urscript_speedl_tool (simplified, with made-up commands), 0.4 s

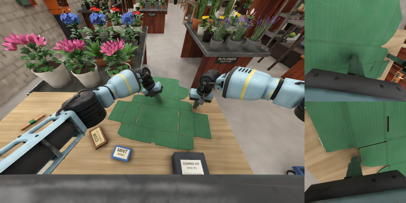R 266 501 382, 0 100 0, -98 0 21, 0. L 50 496 430, 50 86 -10, 84 -51 -17, 0. Base. Head 0 50. Camera 517, 0 77 64, 100 0 0

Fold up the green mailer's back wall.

right: speedl(in_tool([0.000, 0.007, 0.012, 0.00, 0.00, 0.00]), a=5)
right: rq_move(255)
left: speedl(in_tool([0.000, -0.008, 0.012, 0.00, 0.00, 0.00]), a=5)
left: rq_move(255)
set_base([0.000, 0.000, 0.000])
set_head([0.00, 0.00])
